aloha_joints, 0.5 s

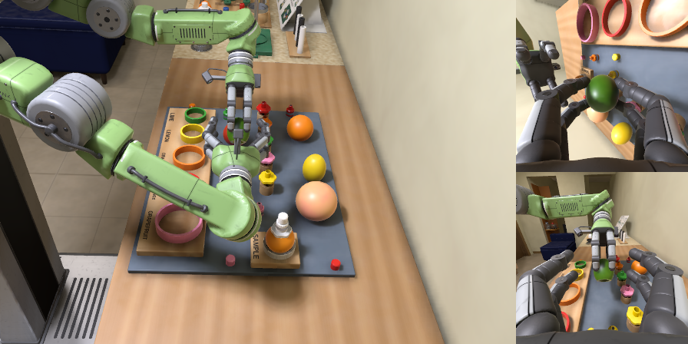R joints 17 9 54 6 133 -133 27, 529 -81 1061, 1 100 0, 100 -1 0, 80, tips 18 -48 146, 18 47 147, -18 47 147, -18 -47 147. L joints 0 -6 63 35 86 -111 -52, 534 1 1006, 0 -77 -64, 1 64 -77, 34, tips 19 25 146, 18 -24 146, -18 -23 146, -18 24 146. Torso joints 832. Base. Camera 519 -843 1604, 6 76 -65, 100 -3 6
[-0.008, -0.102, 1.105, 0.614, 1.503, -1.940, -0.906, 0.27, 0.019, 0.025, 0.146, 0.018, -0.024, 0.146, -0.018, -0.023, 0.146, -0.018, 0.024, 0.146, 0.293, 0.155, 0.943, 0.103, 2.315, -2.316, 0.466, 0.63, 0.018, -0.048, 0.146, 0.018, 0.047, 0.147, -0.018, 0.047, 0.147, -0.018, -0.047, 0.147, 0.832, 0.000, 0.000, 0.000]

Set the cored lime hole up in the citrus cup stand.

[0.108, -0.021, 0.970, 0.489, 1.979, -2.010, -1.065, 0.15, 0.019, 0.013, 0.142, 0.018, -0.007, 0.140, -0.018, -0.007, 0.140, -0.018, 0.006, 0.140, 0.293, 0.155, 0.943, 0.103, 2.315, -2.316, 0.466, 0.63, 0.018, -0.048, 0.146, 0.018, 0.048, 0.146, -0.018, 0.048, 0.146, -0.018, -0.048, 0.146, 0.832, 0.000, 0.000, 0.000]
